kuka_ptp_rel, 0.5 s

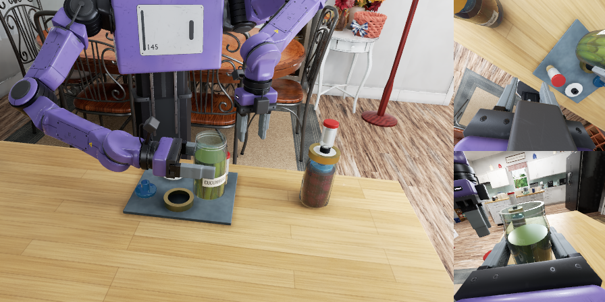R joints 41 36 124 87 130 34 -96, 595 -8 144, 36 93 -6, 93 -36 0, 75. L joints 122 30 51 101 -43 -77 78, 499 130 147, 0 0 -100, 0 -100 0, 48. Torso joints 746. Base. Camera 1228 -212 579, -80 30 -52, 32 94 5

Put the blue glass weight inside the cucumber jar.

R: PTP_REL {A1 -0.11, A2 0.06, A3 0.15, A4 -0.05, A5 0.09, A6 0.20, A7 -0.20}
R: GRIP(55.6)
L: PTP_REL {A1 -0.02, A2 -0.25, A3 0.03, A4 -0.14, A5 0.10, A6 -0.04, A7 0.09}
SET_base({forward -0.1, left 0.0, turn_left -1.20})
